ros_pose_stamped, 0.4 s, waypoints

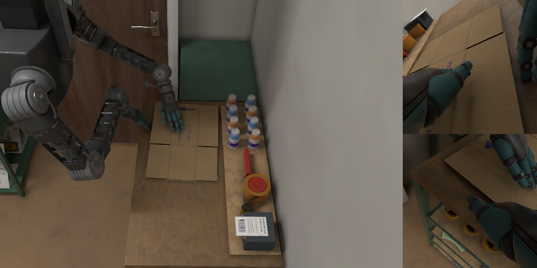R 230 146 32, -40 8 -91, 90 22 -38, 28, tips 55 104 75, 26 140 101, 5 153 102, -17 145 98. L 418 212 -1, 1 -1 -100, -40 92 -1, 29, tips 55 -104 74, 26 -142 99, 5 -154 100, -17 -144 98. Base. Camera 520 -1081 1398, 3 65 -76, 100 1 5
right_pose: {position: {x: 0.2301, y: 0.1460, z: 0.0324}, orientation: {x: -0.617, y: -0.758, z: 0.100, w: 0.185}}
right_gripper: {position: 0.0282}
right_thumb: {thumb_x: 0.0554, thumb_y: 0.1035, thumb_z: 0.0745}
right_index: {index_x: 0.0264, index_y: 0.1404, index_z: 0.1009}
right_middle: {middle_x: 0.0048, middle_y: 0.1531, middle_z: 0.1017}
right_ring: {ring_x: -0.0172, ring_y: 0.1449, ring_z: 0.0978}
left_pose: {position: {x: 0.4179, y: 0.2122, z: -0.0005}, orientation: {x: -0.206, y: 0.979, z: -0.005, w: 0.005}}
left_gripper: {position: 0.0291}
left_thumb: {thumb_x: 0.0551, thumb_y: -0.1039, thumb_z: 0.0742}
left_index: {index_x: 0.0264, index_y: -0.1416, index_z: 0.0994}
left_middle: {middle_x: 0.0045, middle_y: -0.1544, middle_z: 0.1004}
left_ring: {ring_x: -0.0174, ring_y: -0.1445, ring_z: 0.0976}
base: {forward: 0.0000, left: 0.0000, turn_left: 0.000}

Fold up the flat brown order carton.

right_pose: {position: {x: 0.2292, y: 0.1455, z: 0.0261}, orientation: {x: -0.614, y: -0.760, z: 0.102, w: 0.187}}
right_gripper: {position: 0.0283}
right_thumb: {thumb_x: 0.0555, thumb_y: 0.1036, thumb_z: 0.0741}
right_index: {index_x: 0.0268, index_y: 0.1431, index_z: 0.0972}
right_middle: {middle_x: 0.0038, middle_y: 0.1531, middle_z: 0.1027}
right_ring: {ring_x: -0.0172, ring_y: 0.1450, ring_z: 0.0976}
left_pose: {position: {x: 0.4172, y: 0.2122, z: -0.0071}, orientation: {x: -0.205, y: 0.979, z: 0.000, w: 0.002}}
left_gripper: {position: 0.0296}
left_index: {index_x: 0.0272, index_y: -0.1444, index_z: 0.0941}
left_middle: {middle_x: 0.0045, middle_y: -0.1524, middle_z: 0.1035}
left_ring: {ring_x: -0.0173, ring_y: -0.1444, ring_z: 0.0975}
